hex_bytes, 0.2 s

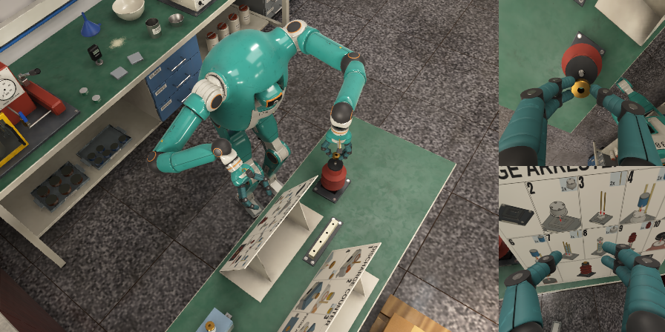R -64 1336 780, 55 65 -52, -68 -1 -73, 59, tips 0 -39 145, 12 38 147, -12 37 146. L 222 1326 956, 0 100 0, -99 0 14, 21, tips 0 20 145, 12 -18 147, -12 -19 147. Base. Camera 1531, -7 82 57, 100 8 0

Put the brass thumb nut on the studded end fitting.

8008008008008008008668008008008008008008008008008377F98117EB7E97FFF1C800800800800800800800800800800800800
